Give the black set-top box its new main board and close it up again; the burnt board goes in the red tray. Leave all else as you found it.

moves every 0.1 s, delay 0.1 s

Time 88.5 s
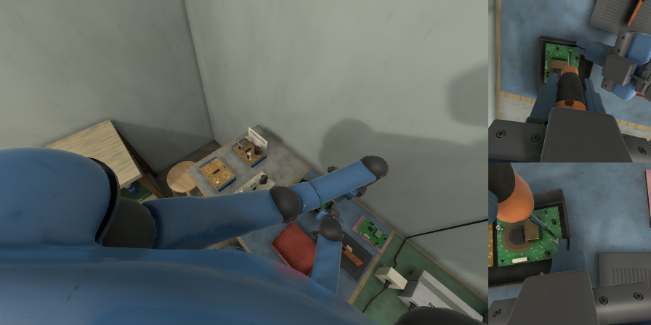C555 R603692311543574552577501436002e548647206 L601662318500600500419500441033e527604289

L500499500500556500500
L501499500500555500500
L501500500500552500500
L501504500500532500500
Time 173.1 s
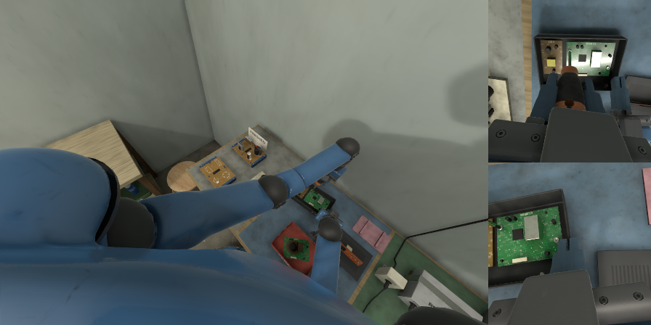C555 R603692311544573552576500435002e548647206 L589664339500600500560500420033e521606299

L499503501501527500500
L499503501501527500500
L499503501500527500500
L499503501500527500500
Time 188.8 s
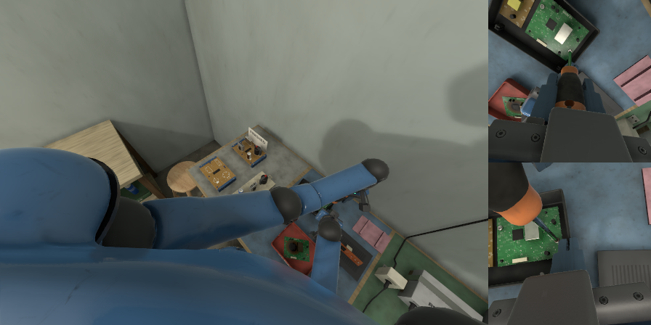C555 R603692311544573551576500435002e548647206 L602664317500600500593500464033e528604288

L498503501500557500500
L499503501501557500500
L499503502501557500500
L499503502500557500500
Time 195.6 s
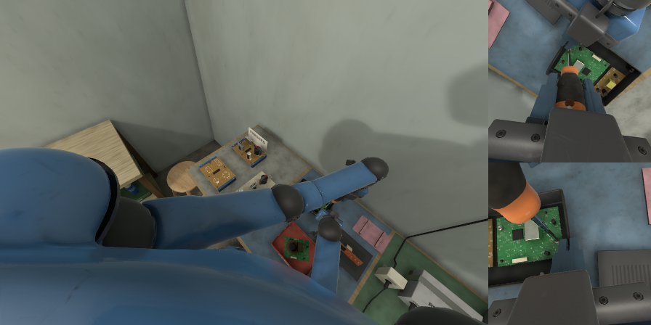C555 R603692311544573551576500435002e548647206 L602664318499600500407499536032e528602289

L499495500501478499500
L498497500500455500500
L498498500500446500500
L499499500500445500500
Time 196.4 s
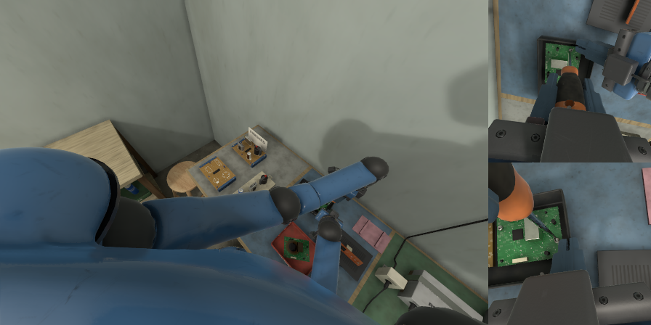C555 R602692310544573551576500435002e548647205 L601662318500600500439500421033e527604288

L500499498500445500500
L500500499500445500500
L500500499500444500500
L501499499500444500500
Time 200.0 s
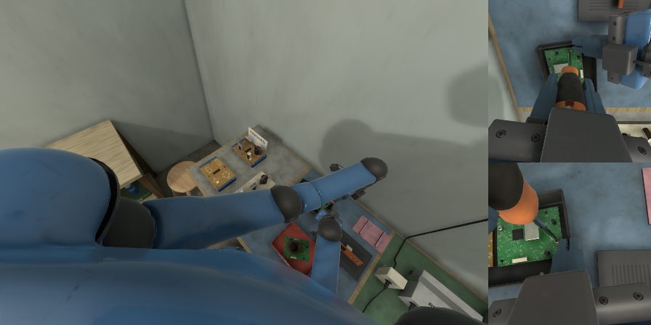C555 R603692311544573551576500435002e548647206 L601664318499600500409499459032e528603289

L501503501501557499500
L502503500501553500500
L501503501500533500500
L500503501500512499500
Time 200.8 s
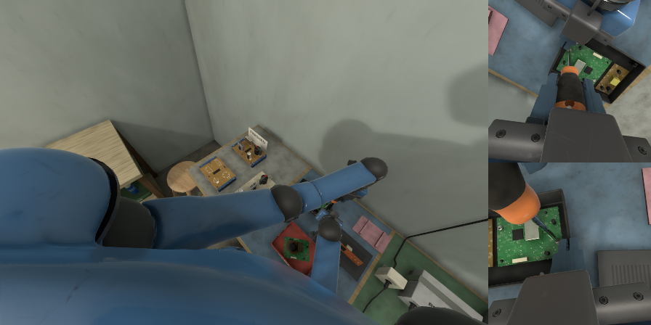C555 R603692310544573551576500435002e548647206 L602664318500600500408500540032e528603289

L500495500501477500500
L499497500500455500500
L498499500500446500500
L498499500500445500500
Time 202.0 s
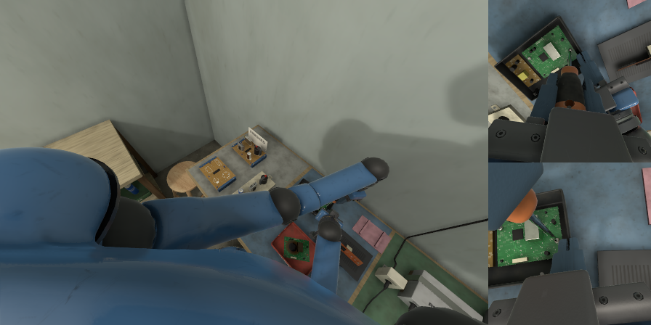C555 R602692310544573551576500435002e548647205 L601663317499600500519500402032e527605288

L501499499500445499500
L501499499501445499500
L501500499500444500500
L502500499500444500500
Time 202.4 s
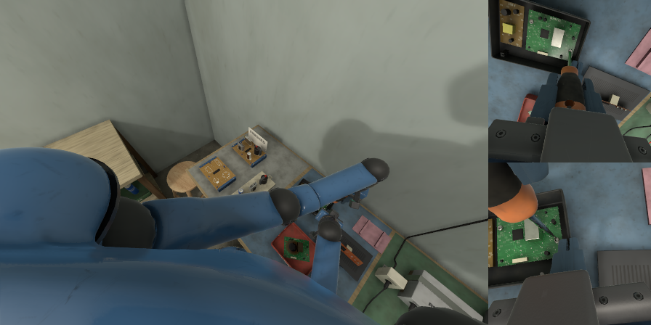C555 R602692310544573551576500435002e548647205 L601663316500600500592500460032e527605288

L501500500500445500500
L501500500500445500500
L501499501500444500500
L501499501500444500500
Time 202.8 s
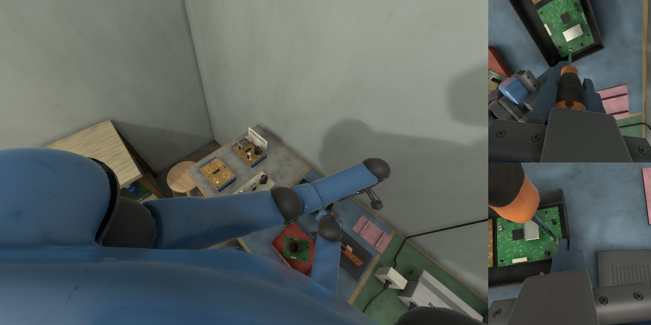C555 R602692310544573551576500435002e548647205 L602663317499600500590501543032e528603288

L501499501501444499500
L501500501501448499500
L500504500500468500500
L500507500500492500500
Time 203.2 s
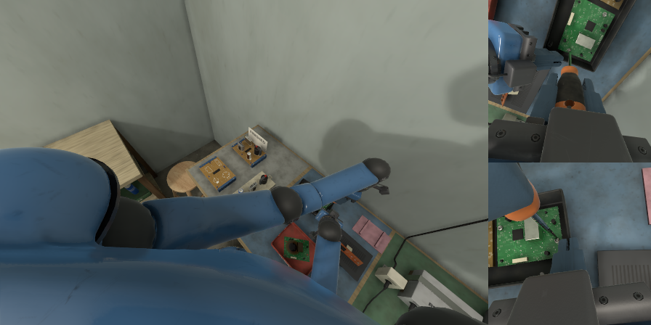C555 R602692310544573551576500435002e548647205 L602663317500600500541500591032e528603288

L500505500500515500500
L500503500500531500500
L500503500500537500500
L499503499500538500500
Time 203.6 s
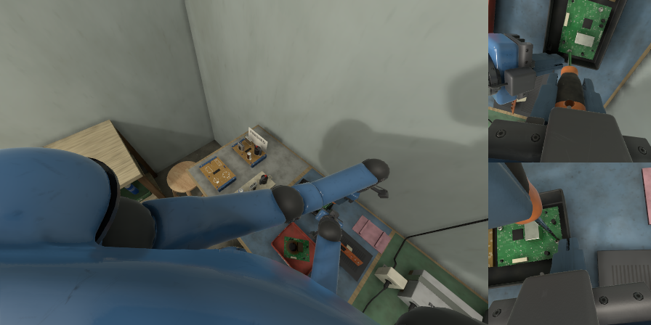C555 R603692311544573551576500435002e549647206 L603664317499600500566500575032e528602288

L499503499500538500500
L499503500500536500500
L499503500500523500500
hold
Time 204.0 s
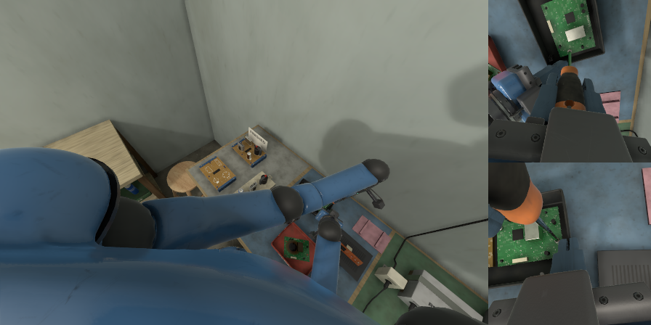C555 R603692311544573551576500435002e548647206 L602664317499600500595501530032e528603288

hold
L499498500
L499495500500499500500
L500495501500485500500
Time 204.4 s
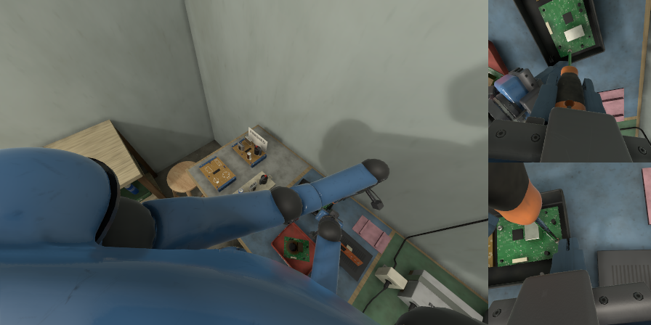C555 R602692310544573551576500435002e548647205 L602664316500600500596500529032e528603288

L501497501500470500500
L501498500500463500500
L501499500501462500500
L500500501501463500500
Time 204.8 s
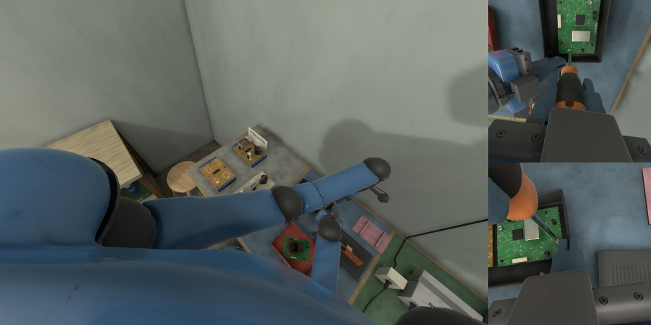C555 R602692310544573551576500435002e548647205 L602663317499600500573500568032e528603288

L500500501500465499500
L500499501500479499500
L500499500500493500500
hold
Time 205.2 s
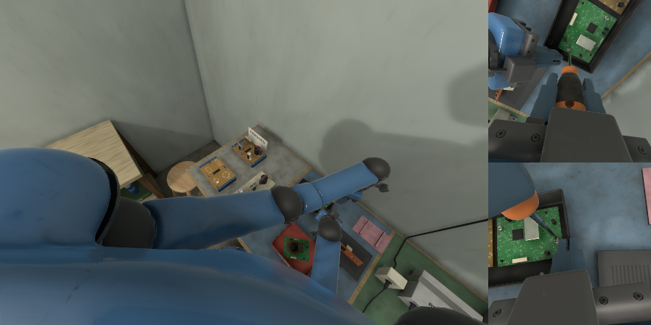C555 R602692310544573551576500435002e548647205 L602663317500600500540500592032e528603288

hold
L500504499
L499508499500502500500
L499506499500511500500
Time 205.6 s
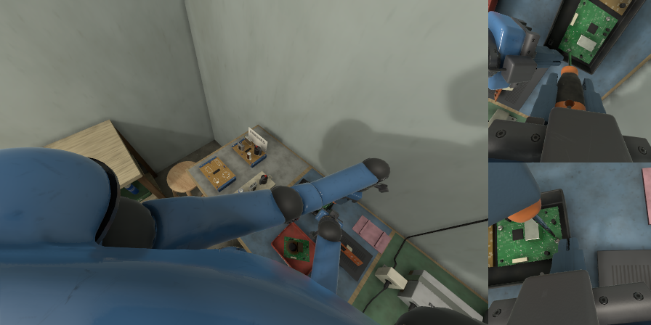C555 R602692310544573551576500435002e548647205 L602664317500600500541500591033e528603288

L499504499500520500500
L499504499500519500500
L500504500500513500500
L500504500500510500500
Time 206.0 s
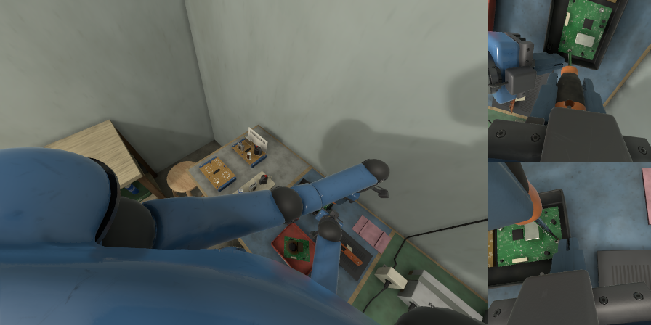C555 R603692311544573551576500435002e549647206 L602664317500600501562500578032e528603288

L499504500500509500500
L499504500500509500500
L499504500500509500500
L499504500500509500500
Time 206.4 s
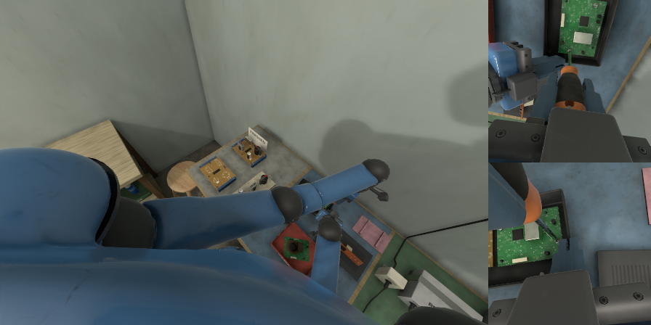C555 R603692311544573551576500435002e548647206 L602664317500600501572500569032e528603288

L499504500500509500500
L499504500500509500500
L499504500500509500500
L499504500500509500500
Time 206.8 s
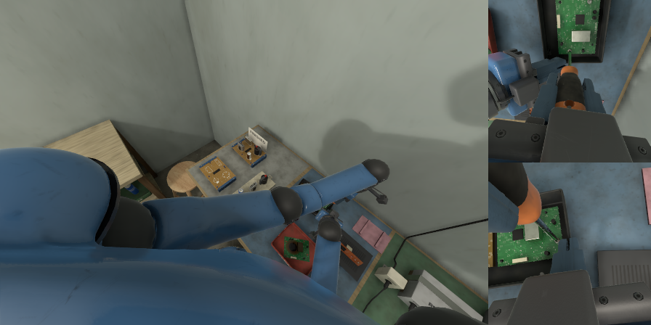C555 R603692311544573551576500435002e548647206 L602664317500600500580500560032e528603288

L499504500500509500500
L499504500500509500500
L499504500500509500500
L499504500500509500500
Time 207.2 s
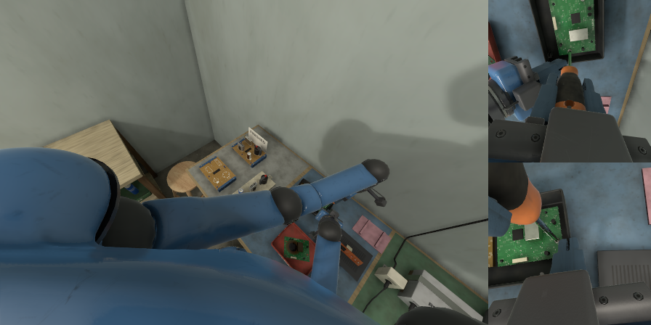C555 R603692311544573551576500435002e548647206 L602664317500600500588500547032e528604288

L499504500500509500500
L499504500500509500500
L499504500500511500500
L499504500500517500500
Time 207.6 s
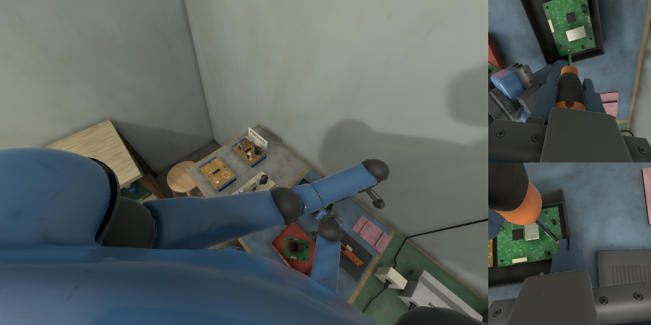C555 R603692311544573551576500435002e548647206 L602664316500600500594500534032e528604288

L499504499500523500500
L499504499500526500500
L499503500500527500500
L499503500500527500500
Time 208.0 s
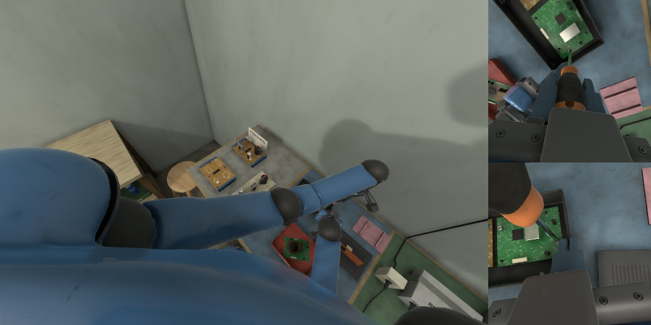C555 R603692311544573551576500435002e548647206 L602664316500600501600500502032e527604287

L501500500500489500500
L501500500
hold
hold
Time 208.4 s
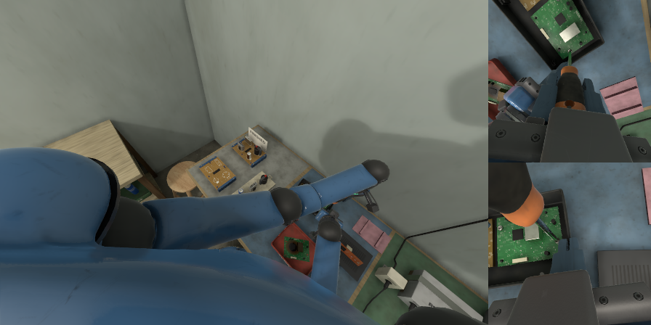C555 R602692310544573551576500435002e548647205 L602664316500600501600500507032e527604287

hold
R500500500500500500515
hold
hold
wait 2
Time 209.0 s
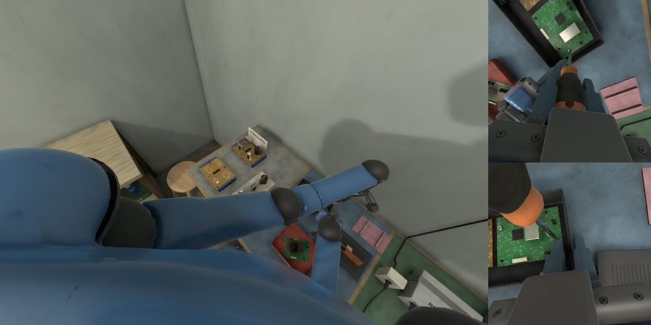C555 R602692310544573551576500435017e548647205 L602664316500600500600500506032e527604287

hold
R498493498 L500492500
R494482495500501501500 L500478499499500499500
R486478490502504508527 L503471494493496495500
R474480486504510518500 L508473486484489488500
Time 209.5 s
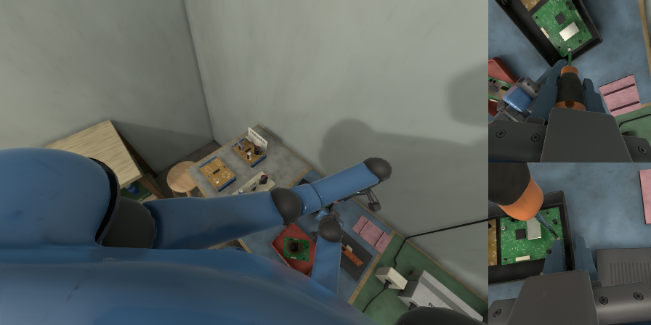C555 R601689309544574551575501434017e548646204 L602660316500600500600500506032e527605287

R467484486505514525500 L502482490478483482500
R466486490506515529500 L485495504476481478500
R471487497505515531500 L471505517476480476500
R478486505503514533500 L465507523476480476500
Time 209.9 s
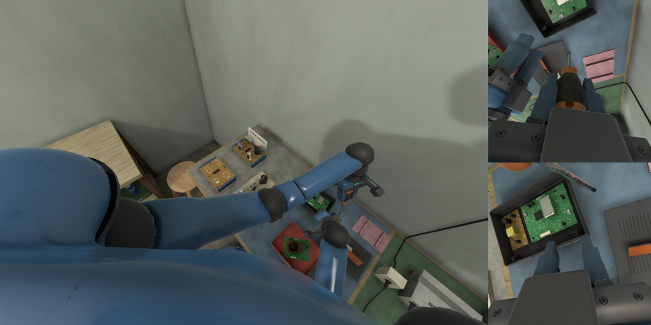C555 R588681304526582550556529423040e546645200 L601652314528593475593480531032e515617293

R483485510502514534500 L461509527476481477500
R486484512501513534500 L458513530478481478500
R487484513501512534500 L458515532482483481500
R487483513502513533500 L460516531487487485500
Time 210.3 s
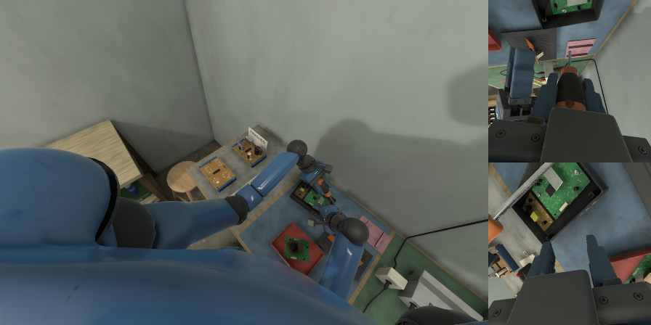C555 R580674307493586551517551416044e547648210 L584656325567564461568468565032e489635293

R490481515501512533500 L467514526491490489500
R494480520501511534500 L475511520493493492500
R501480526500509533500 L485507513496496495500
R507481531499506530500 L494504505
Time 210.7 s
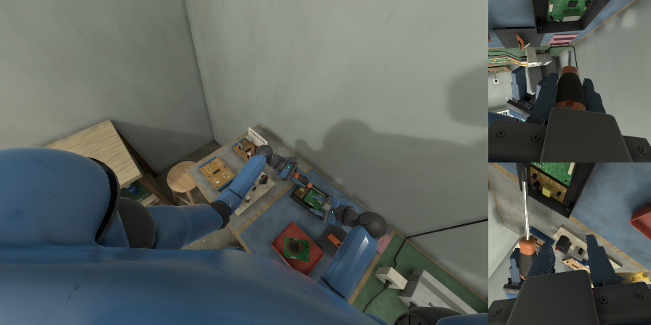C555 R576665316458570557469548418044e555650225 L569663337584542465550469581032e475641291

R511483530499504525500
R511487524500502518500
R507492514500501511500
R502496505
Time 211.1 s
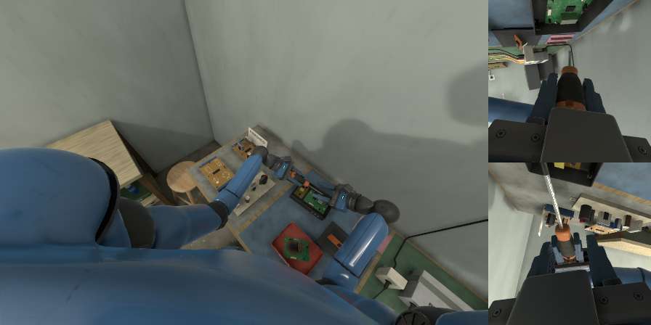C555 R579659326440555559452534419044e563649235 L567663338584542465549469581032e474641291

hold
hold
L500499500
R496504504
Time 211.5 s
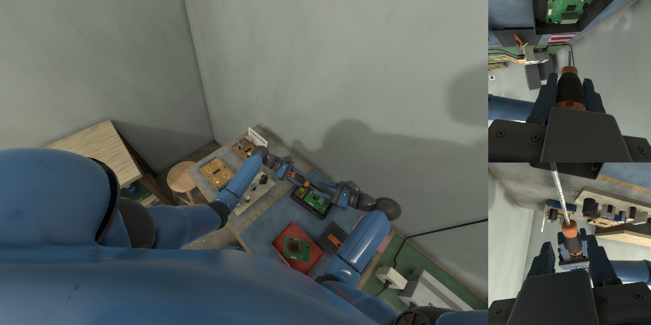C555 R580658328438553559450532419044e565649236 L568663338584542465549469581032e475641291

R488511511500499501500
R483514515
R484513514
R486511512500500501500
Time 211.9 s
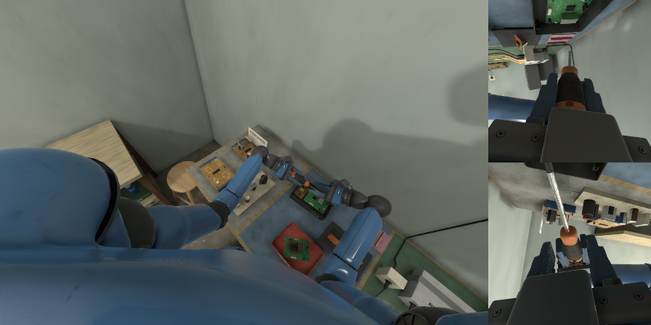C555 R575663333437552558451532419044e564649237 L568663338584542465549469581032e474641291

R489509510
R493506507
hold
R499500500
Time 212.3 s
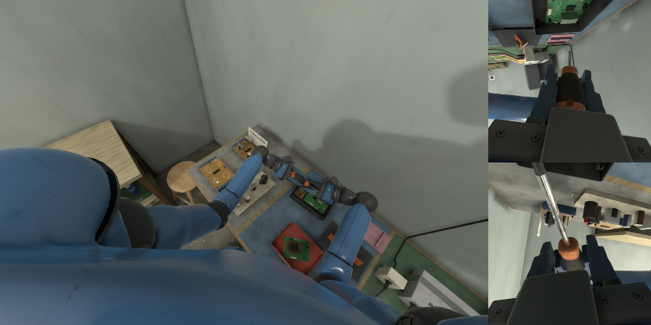C555 R571666337437551558451531419044e563649237 L568663338584542465549469581032e475641291

R500499499500500500460
R500499499500500500460
R500500500500500500460
hold
R500500500500500500463
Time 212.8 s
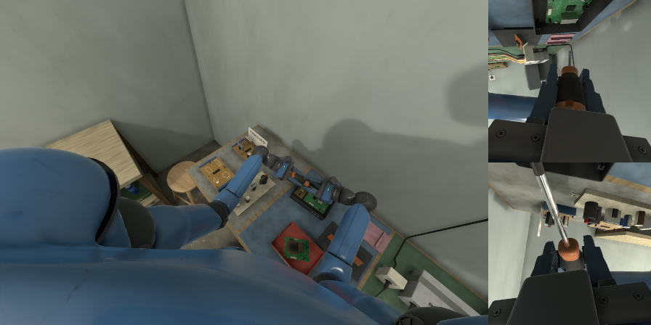C555 R571666337437551558450531419027e563649237 L568663338584542465549469581032e475641291

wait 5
L500499500500500500524
hold
hold
hold
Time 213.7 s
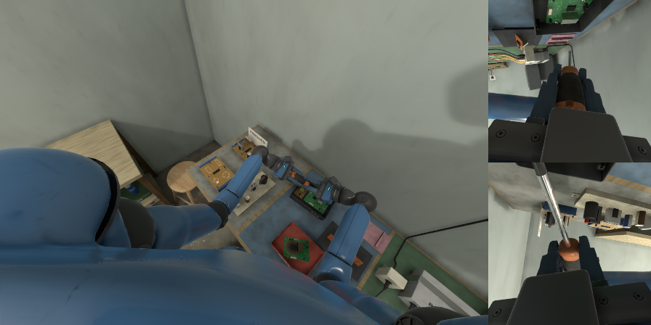C555 R571666337437551558450531419026e563649237 L568663338584542465549469581039e475641291

hold
hold
L494498502
L485493506
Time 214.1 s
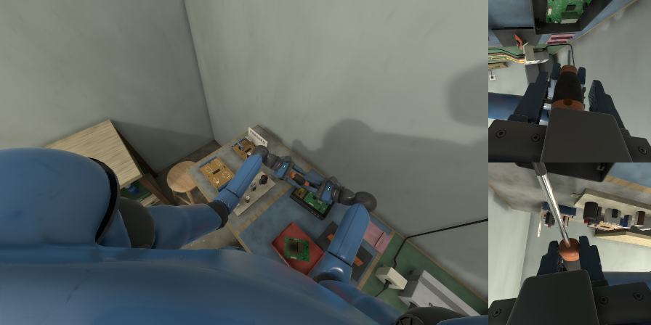C555 R571666337437552558451531419026e563649237 L568663338584542465549469581056e475641291

L477489509
L471487511501499501500
R499499501 L468488512502498502500
R499499503499501499500 L465489513503497504500
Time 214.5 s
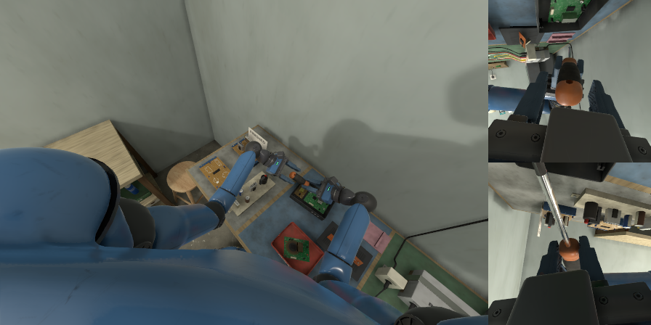C555 R571666337437551558451531419026e563649237 L556658342584543467549468581056e470642291

R498501508497502499500 L460491514506494507500
R495503516494504500500 L454495515510491511500
R493506527490507500500 L448499517514487515500
R490509539486510499500 L442500520517483518500
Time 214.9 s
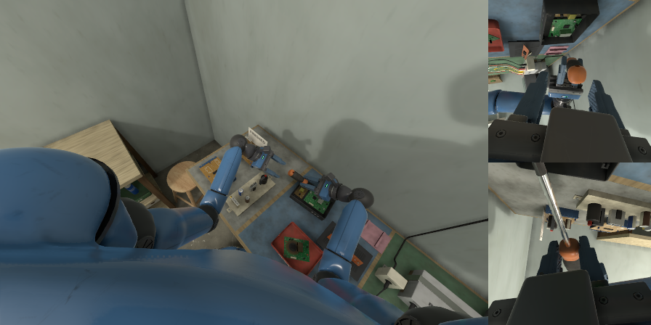C555 R569667341439555557448527419026e564649240 L540655348581554479545465583056e465644288

R488513547484513498500 L443499520520479520500
R488517550484514498500 L451498520522476520500
R488521550485513497500 L462497517523476519500
R488525549487513496500 L474495514522477516500
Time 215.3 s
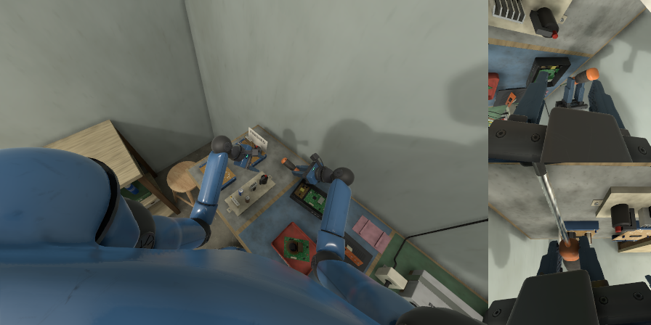C555 R564675363452571552433508426026e567643260 L514654357558577527528450582056e459649273

R489526546489512496500 L483494511519480513500
R491525540490511496500 L488495507514485510500
R493522533492509496500 L493497504509491506500
R495517524495506496500
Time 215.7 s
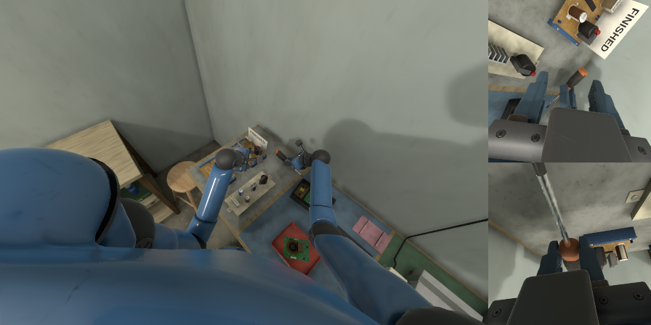C555 R559685381463581546423501437026e566636275 L507652361534575557518435574056e457650266

R497510514497503498500
R499504505 L500500499501500500500
R500500500500501500500
R501499499 L501499499500500500500
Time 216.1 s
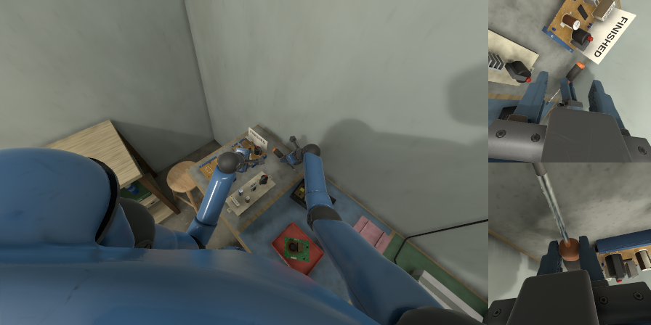C555 R557690388468584544419500441026e565629284 L506652361531573561517433572056e456650264

hold
hold
R500510500
R500520500
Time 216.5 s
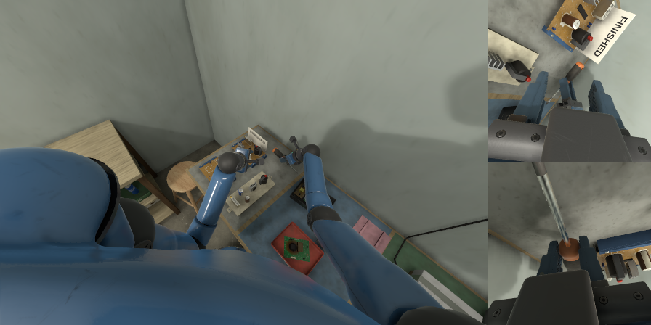C555 R557691388469584544419500442026e565629284 L506652361531573561517433572056e456650265

R500519500
R500513499
R500509499
R500506500
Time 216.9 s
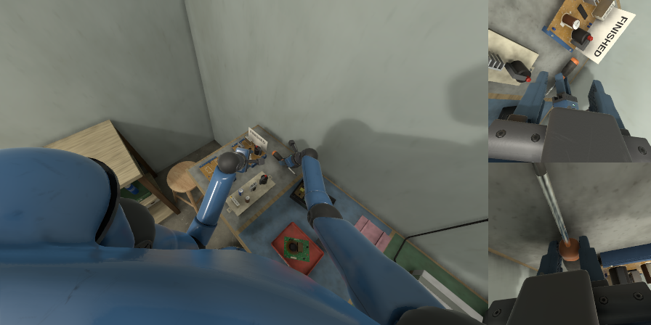C555 R557699388469584544419500442026e565628286 L506652361531573561517433572056e456650265

L499500500
hold
hold
hold
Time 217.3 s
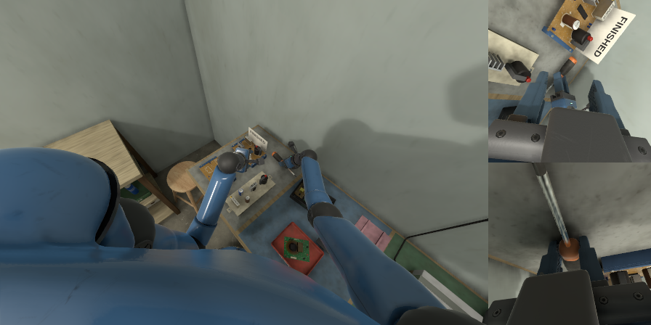C555 R557700388469584544419500442026e565628286 L506652362531573561517433572056e456650265

hold
hold
hold
hold
R500499500500500500516
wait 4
